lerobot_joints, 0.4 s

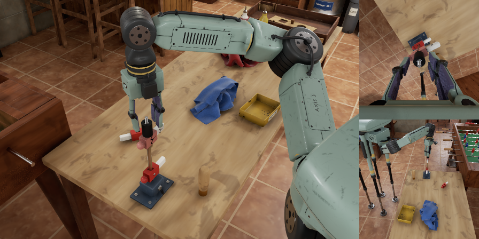R joints 42 116 -72 102 119 -101 -106, 652 118 279, 0 -1 -100, -13 -99 1, 45. Torso joints 618. Base. Camera 96 417 806, 62 -45 -64, -58 -81 0
{"j1.pos": 42.2, "j2.pos": 115.5, "j3.pos": -72.0, "j4.pos": 102.0, "j5.pos": 119.2, "j6.pos": -101.0, "j7.pos": -105.8, "grip.pos": 37, "t1.pos": 618.4, "forward.pos": 0.0, "left.pos": 0.0, "turn_left.pos": 0.0}

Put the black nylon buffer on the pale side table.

{"j1.pos": 42.6, "j2.pos": 114.0, "j3.pos": -73.6, "j4.pos": 104.4, "j5.pos": 117.5, "j6.pos": -98.7, "j7.pos": -105.2, "grip.pos": 37, "t1.pos": 617.6, "forward.pos": 0.1, "left.pos": 0.1, "turn_left.pos": 0.0}
